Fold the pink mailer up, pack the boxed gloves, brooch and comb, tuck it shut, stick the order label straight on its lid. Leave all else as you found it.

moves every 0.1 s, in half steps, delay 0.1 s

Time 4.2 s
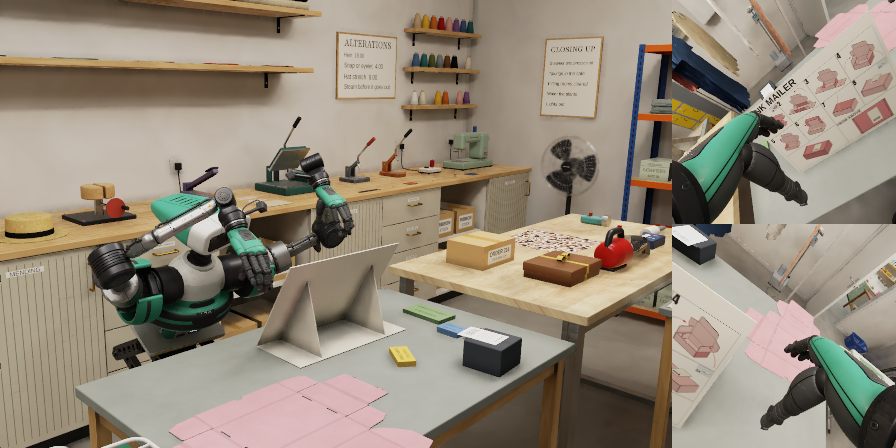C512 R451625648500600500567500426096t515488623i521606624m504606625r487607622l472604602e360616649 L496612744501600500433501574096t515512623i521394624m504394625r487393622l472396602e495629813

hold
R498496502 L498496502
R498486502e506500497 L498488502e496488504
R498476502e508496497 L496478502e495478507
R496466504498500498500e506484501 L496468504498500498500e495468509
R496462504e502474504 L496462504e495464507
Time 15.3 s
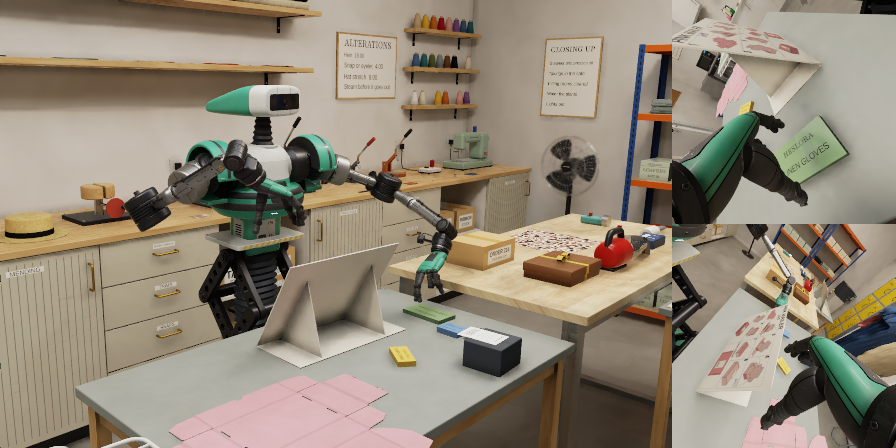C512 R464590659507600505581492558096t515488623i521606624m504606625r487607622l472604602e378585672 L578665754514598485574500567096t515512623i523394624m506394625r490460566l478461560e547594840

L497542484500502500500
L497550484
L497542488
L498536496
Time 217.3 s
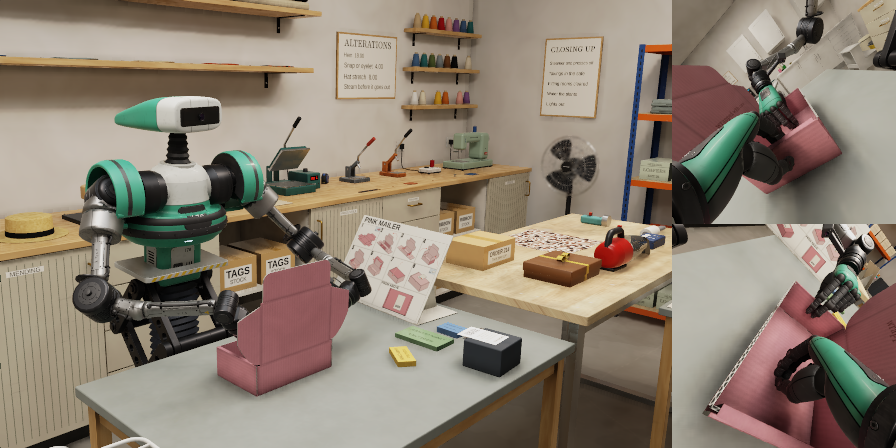C512 R454680636500600500572500570000t516541623i523553624m506556625r490541564l478539558e358633631 L485669665466587465562549562005t515464623i524444626m507444625r490457556l478459552e477630765

Rr500500501 Lt502479492i497515494l500499499
hold
Lt502481492m499510494
L500502498504502498500t501485495i497512496m499508496
L500500496509502491500t501488496i498511496m499507496
L500500496515500487500t500490497i498510497m499506497
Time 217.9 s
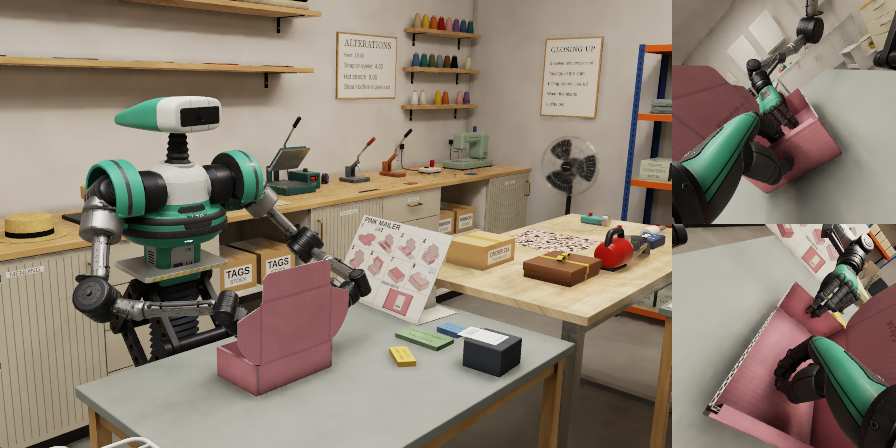C512 R454680636501600500572499570000t516541623i523553624m506556624r490541565l478539558e358633631 L485669665467588467562547563005t515465623i524444626m507444625r490457556l478458551e478630766

L500502496517500484500t500491498i498509497
L500504496518500482500t500492498i498508497m500505497
L500506496520500480500i499507497
L500508496518500480500m500504498
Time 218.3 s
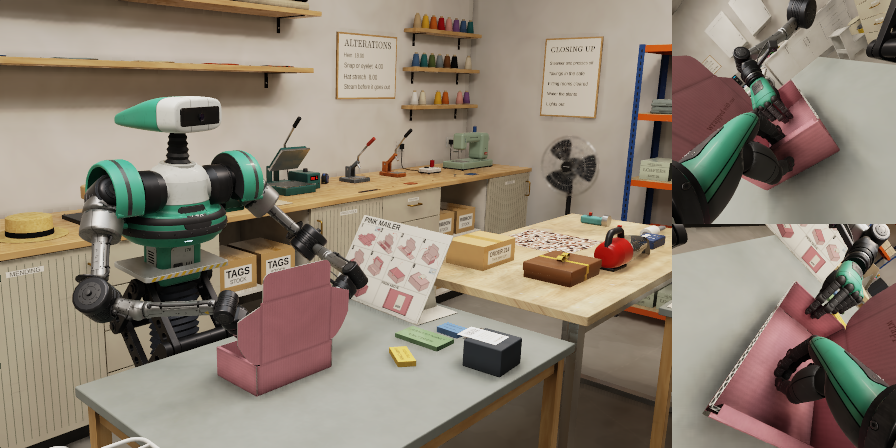C512 R454680636501600500572500570000t515541623i523553624m506556624r490541565l478539558e358633631 L485669665478595478567531567005t515465623i523445626m506444625r490457556l478458551e480627765

L500510498516502482500
L500512498515500487500t500493498i498506498
L502516500511500491500
R496518500500498502500 L502518500507500493500
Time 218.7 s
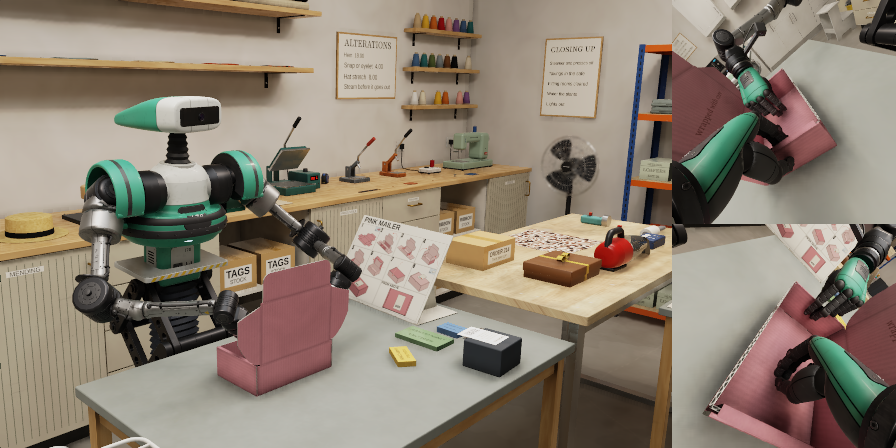C512 R454680636501600500572499570000t515541623i523553624m506556625r490541565l478539558e358633631 L484670665490599490570514570005t515465623i524445625m507444624r490457556l478458551e483625763

L502518500506500495500t500494498
L502518500
L502520502
L502522502
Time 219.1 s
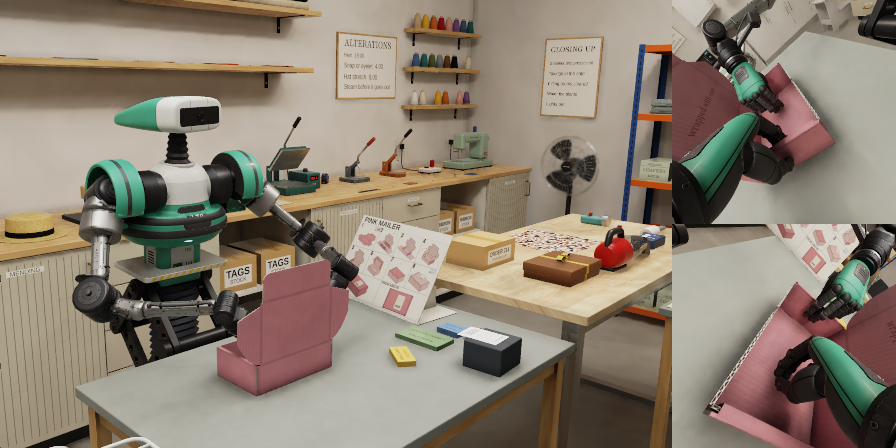C512 R454680636501600500571499570000t515541623i523553624m506556625r490541565l478539558e358633631 L485671665494600493570509571005t515465623i523445625m507444624r490457555l478458551e483625762

L502526502
L502528502
R498518498
L502528504
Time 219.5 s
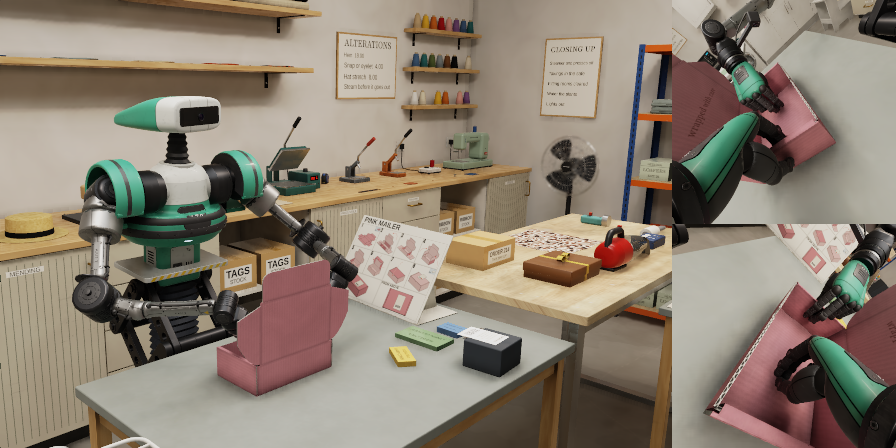C512 R454680636501600500571499570000t515541623i523553624m506556625r490541565l478539558e358633631 L484671665495600492570509570005t515466623i523446625m507445624r490457554l478458551e483625762

hold
hold
hold
hold
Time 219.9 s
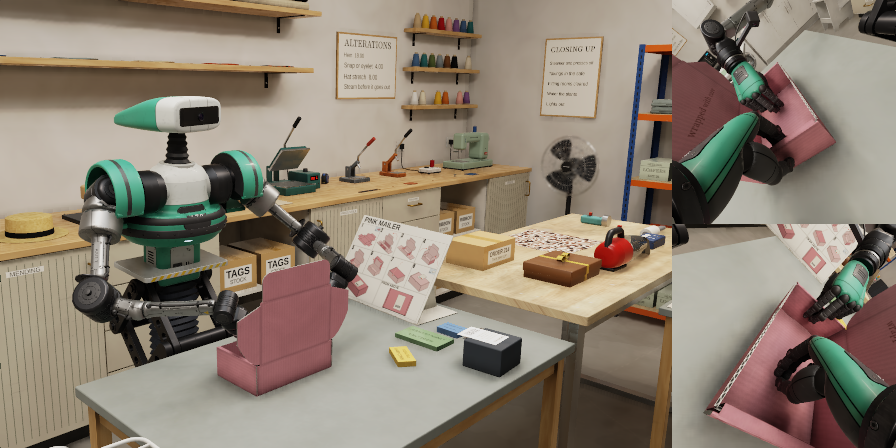C512 R454680636501600500571499570000t515541623i523553624m506556625r490541565l478539558e358633631 L484671665495600492570509570005t515466623i523446625m506445624r490457554l478458551e483625762

hold
L502530504
L502532504
hold
